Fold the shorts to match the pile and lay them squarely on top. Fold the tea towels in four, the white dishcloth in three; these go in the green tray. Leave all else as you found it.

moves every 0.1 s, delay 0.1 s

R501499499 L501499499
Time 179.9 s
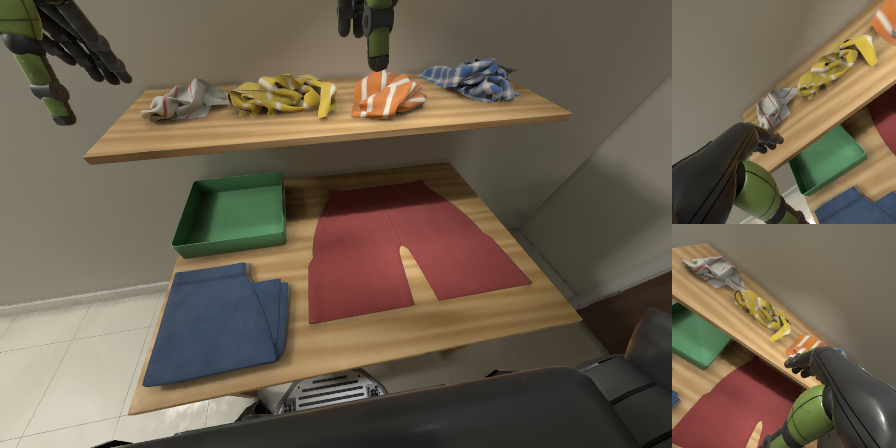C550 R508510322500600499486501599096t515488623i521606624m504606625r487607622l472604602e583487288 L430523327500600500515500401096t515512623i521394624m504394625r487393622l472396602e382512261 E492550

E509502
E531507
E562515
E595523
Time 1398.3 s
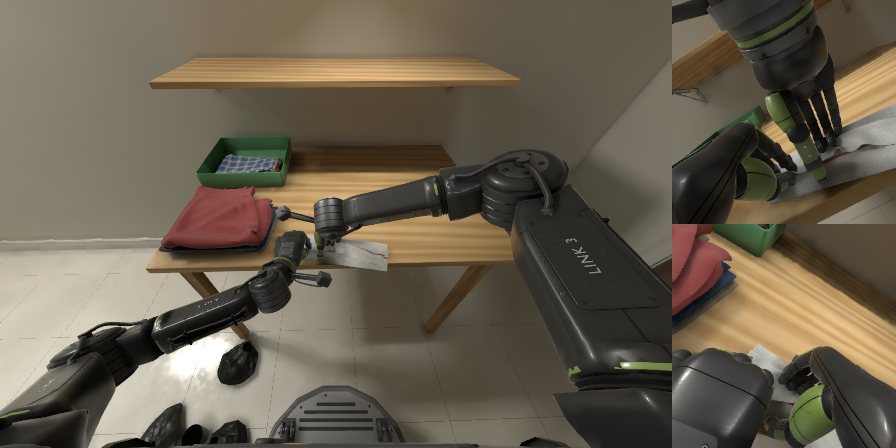C546 R492626354487598488511514598042t515518625i521575625m504575625r487576622l473578609e565546318 L479626356514585550503550414000t516457625i524446627m503455625r487453622l472451610e403604279 E500546

L501499507
L502499506
R500500499 L502499506
L501499507
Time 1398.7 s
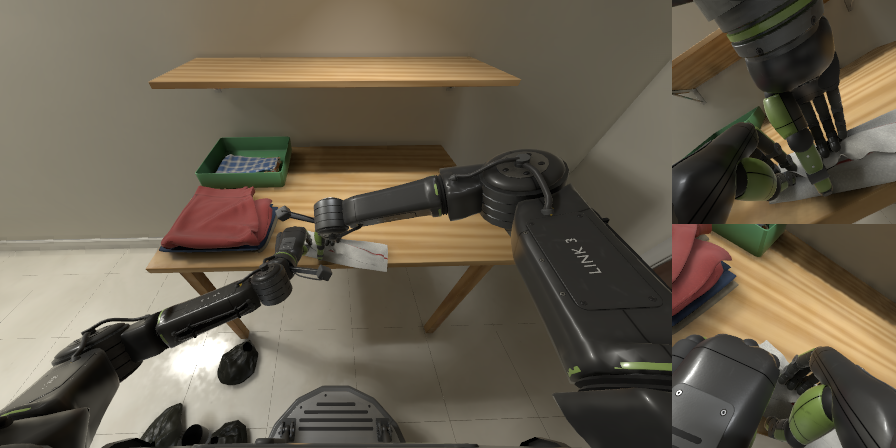C546 R492626354487598488511514598042t515518625i521575625m504576625r487576622l473578609e565546318 L479626359514585550502550414000t516457625i524446627m503455625r487453622l472451610e404604281 E500546

L501499506
Rm499502501 L501499505
L501499505e501496504
L501499505
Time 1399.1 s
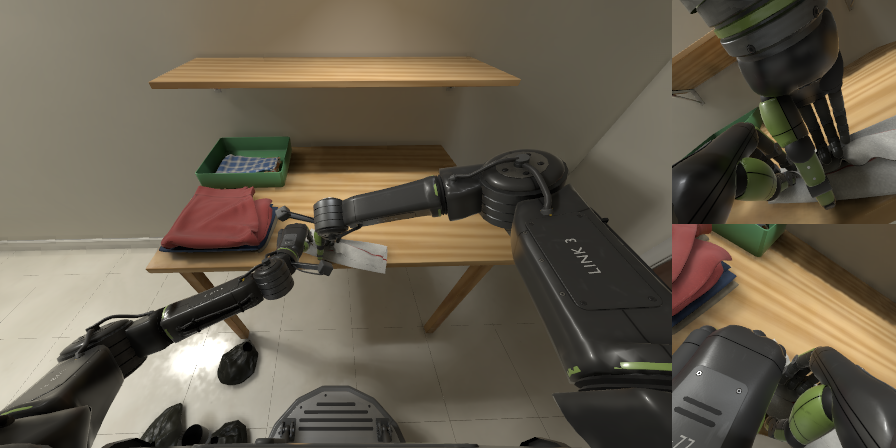C546 R492626354487598488511514598042t515518625i521575625m504576625r487576622l473578609e565546318 L480626362514585550502550414000t516457625i524446627m503455625r487453622l472451610e405603282 E500546

Rm500501501
hold
R501500499
Rm500501501
hold
Rm501500501
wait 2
L501499499
R500499499499500501500
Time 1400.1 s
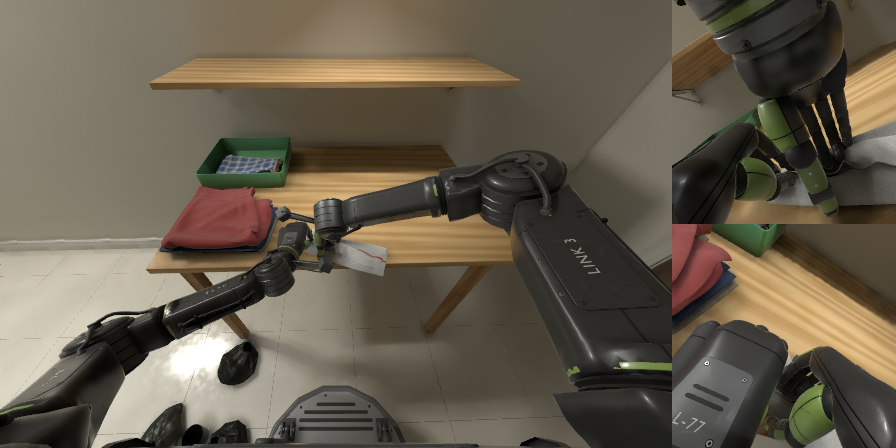C546 R492627354487598488511514598042t515518625i521575625m504575626r487576622l473578609e565546318 L480627363514585550503550414000t516457625i524446627m503455625r487453622l472451610e405603283 E500546

hold
R501500499
Rm499501500
R501501499500500503500
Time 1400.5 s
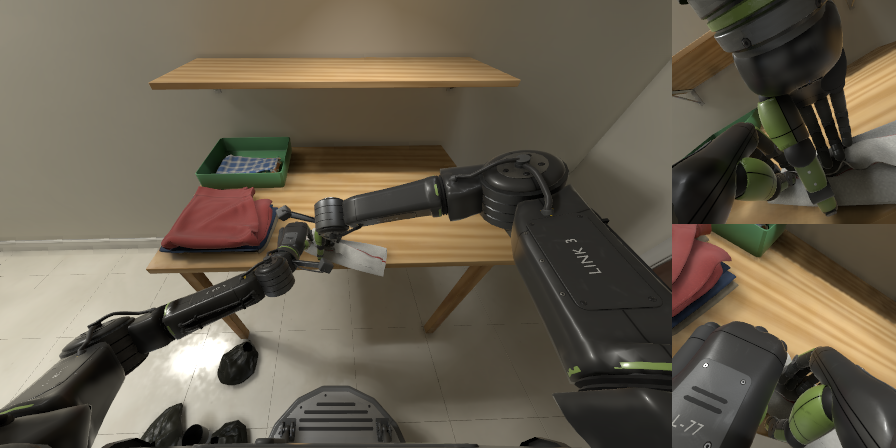C546 R492626354486598487511514598042t515518625i521575625m504575626r487576622l473578609e565546318 L480627363514585550503550414000t516457625i524446627m503455625r487453622l472451610e405604283 E500546

R502501499501501507500
R502501498501501507500
hold
L501500500
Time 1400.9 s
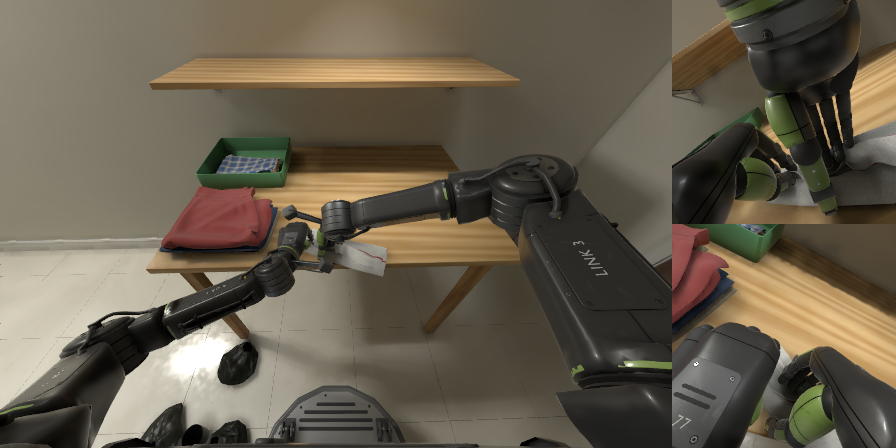C546 R492626354479597489511513599042t515518625i521575625m504575625r487576621l473578609e569548318 L480627363514585550502550414000t516457625i524446627m503455625r487453622l472451610e405604283 E500546

R500502498
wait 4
R500502498r501500500
Rm500502501
hold
Rr500500501
Rm500502501
L500498500
L500496500
L501496502
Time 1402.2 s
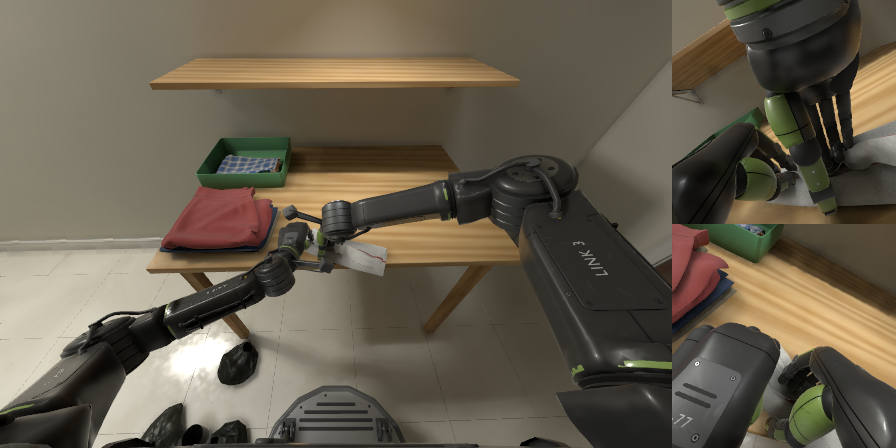C546 R492626355479597489511513599042t515518625i521575625m504575625r488575622l473578609e569548318 L480627363514585550502550414000t516457625i524446627m503455625r487453622l472451610e405603283 E500546

Rm500502501r499501500 L501498503
L501499504
L501499504
L501499505
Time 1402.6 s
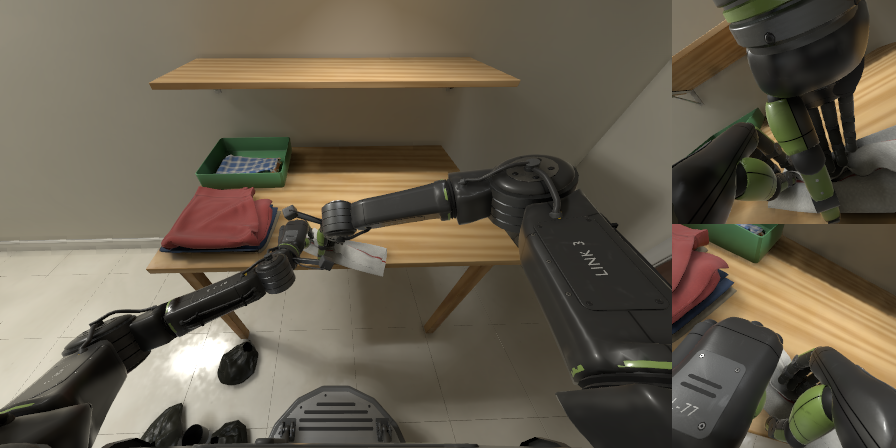C546 R492626355479597489511513599042t515518625i521575625m504575625r487575622l473578609e569548318 L480626365514585550503550414000t516457625i524446627m503455625r487453622l472451610e406603284 E500546

L502499506
L502499507
Rm500502501 L501499507
Rr500501500
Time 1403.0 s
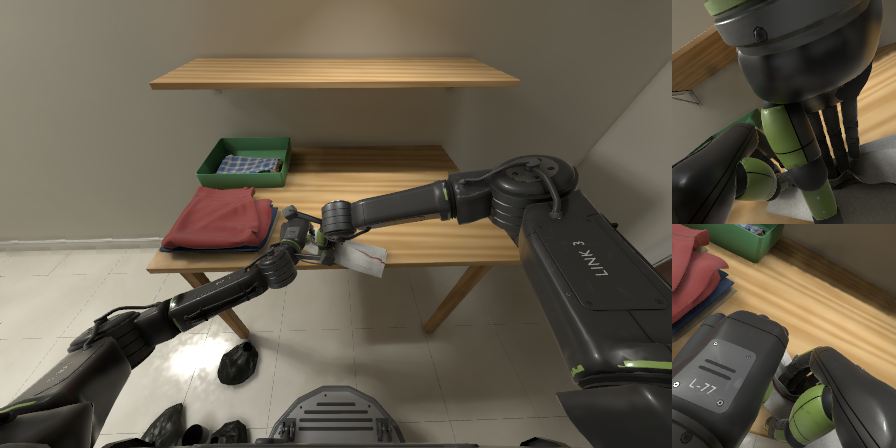C546 R492626355479597489511513599042t515518625i521575625m504575625r487575622l473578609e569548318 L481626368514586550502550414000t516457625i524446627m503455625r487453622l472451610e407603285 E500546

Rm500502501 L500499501
hold
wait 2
L500500498
L500500496
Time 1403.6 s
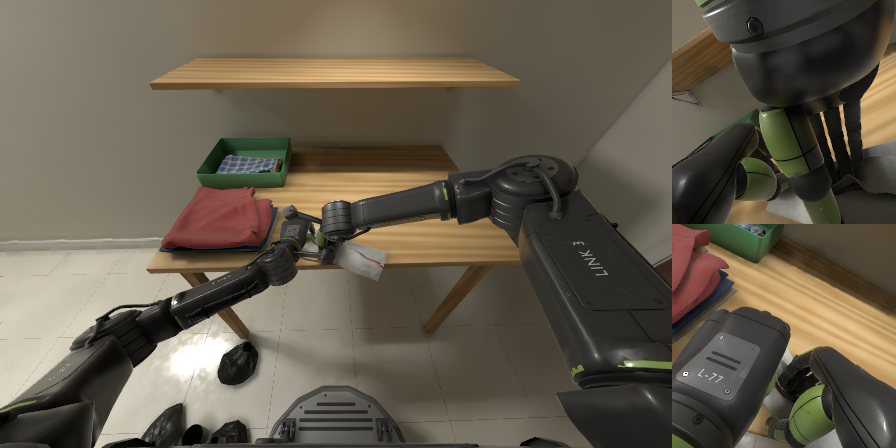C546 R492626355479597489511513599042t515518625i521575625m504576625r487576621l473578609e569548318 L481626368514585550502550414000t516457625i524446627m503455625r487453622l472451610e407603285 E500546

Rm499501501 L499499494
L499499493
L499499493
L500500492
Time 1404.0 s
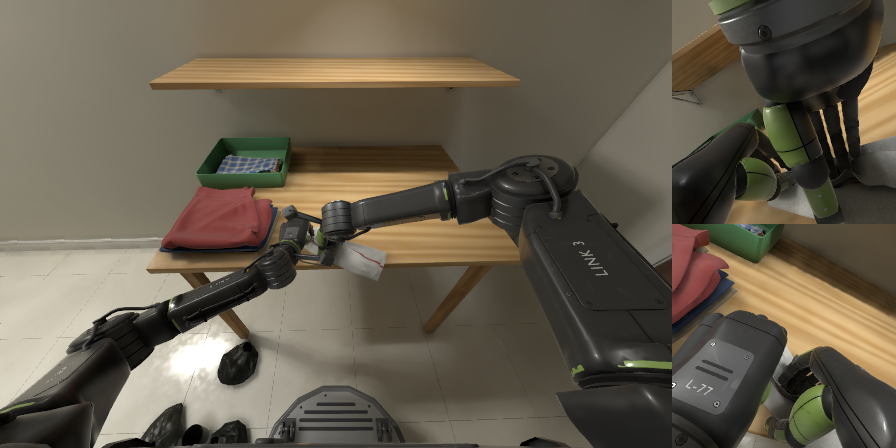C546 R492626355479597489511513599042t515518625i521575625m504575625r487576621l473578609e569548318 L480626366514585550503550414000t516457625i524446627m503455625r487453622l472451610e406603284 E500546

L500500492
L500499492
L500498492
L499499492
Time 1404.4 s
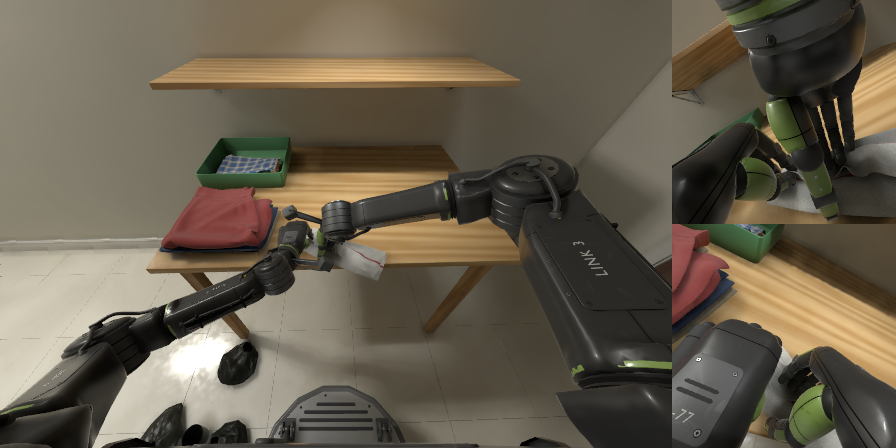C546 R492626355479597489511513599042t515518625i521575625m504575625r487576621l473578609e569548318 L480626363514585550503550414000t516457625i524446627m503455625r487453622l472451610e405604283 E500546

L499499492e496498498
L500499492
L500499493
L500500493
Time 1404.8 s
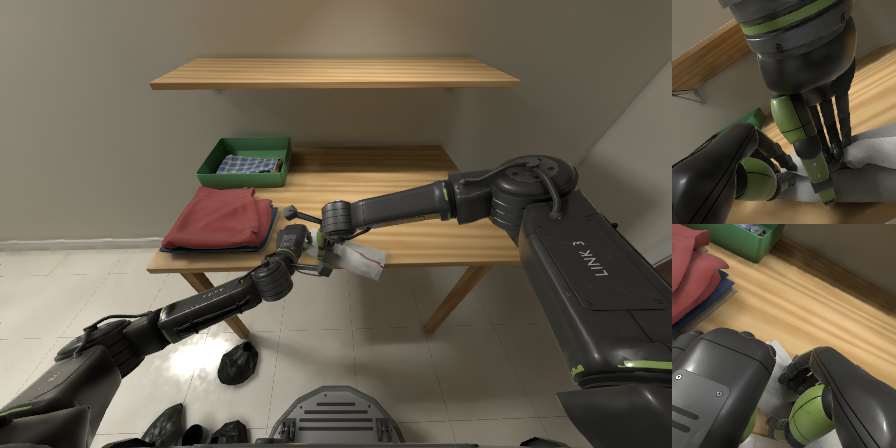C546 R492627355479597489511513599042t515518625i521575625m504575625r487576621l473578609e569548318 L479626359514585550503550414000t516457625i524446627m503455625r487453622l472451610e404604281 E500546

L500499493
Rr500502500 L501499494
hold
hold
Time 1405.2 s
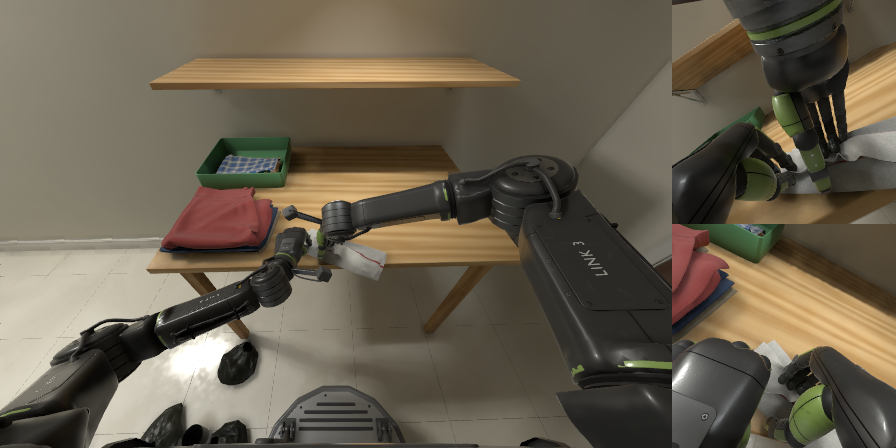C546 R492627355479597489511513599042t515518625i521575625m504575625r487576621l473578609e569548318 L479626357514585550503550414000t516457625i524446627m503455625r487453622l472451610e403604280 E500546

Rr500501501
Rm500501500 L500499499
hold
L500500498
Rr500501500 L500502498
Rm500501501 L500502497
L500502497
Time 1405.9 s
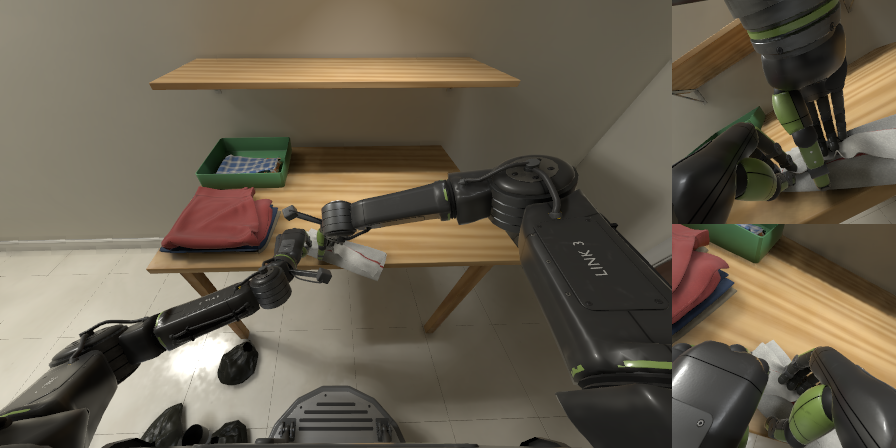C546 R492627355479597489511513599042t515518625i521575625m504575625r488576622l473578609e569548318 L479627357514585550503550414000t516457625i524446627m503455625r487453622l472451610e403605279 E500546

L500502498
L500503499
L500504499
hold
